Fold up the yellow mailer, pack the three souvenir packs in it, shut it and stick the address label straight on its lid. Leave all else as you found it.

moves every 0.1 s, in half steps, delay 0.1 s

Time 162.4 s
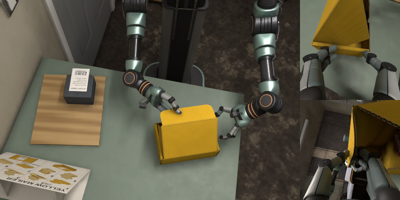C564 R529769370575495434491598483000t500492644i512508647m488506646e488739481 L572795365432572490478493597063t500541646i512461647m488460647e613736449

R503494503507498499500 Li500496501
Li500495501
hold
Rt500510495i500488494m500493497
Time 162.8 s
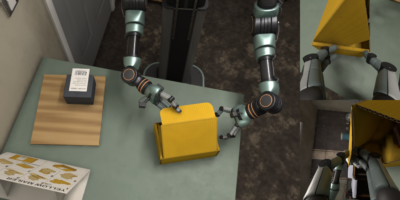C564 R529769371576499435492599489000t500492645i512508646m488506646e488739482 L572795365432572490478493597063t500541646i512461647m488460647e613736449

Rt500503499i500496498m500498499
Rt500499500i500501500m500501500 Li500495501
Rt500498500i500502500m500502500
Rt500497500i500503500m500503500
Rt500496500i500504500m500505500
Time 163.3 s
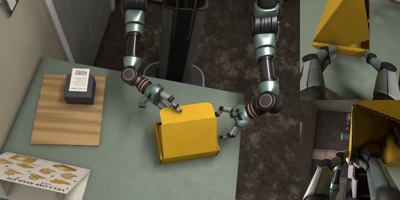C564 R529768371576499435492599489002t500490645i512510647m488508646e488738482 L572795366432572490478493597063t500541646i512460646m488460647e613736449

Rt500493500i500506500m500507500
Rt500493500m500506501
Rt500496500
hold
